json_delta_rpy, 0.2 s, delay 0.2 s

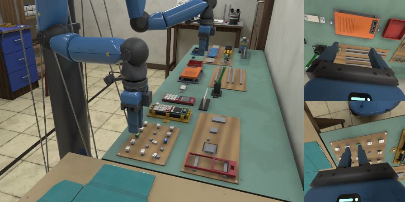R 335 -269 50, 0 1 -100, -5 100 1, 23. L 407 383 137, 0 0 -100, 0 100 0, 94. Base. Camera 608 -871 440, -31 85 -42, 93 35 2

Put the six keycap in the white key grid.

{"right": {"position": {"x": -0.4, "y": -14.1, "z": -3.8}}}
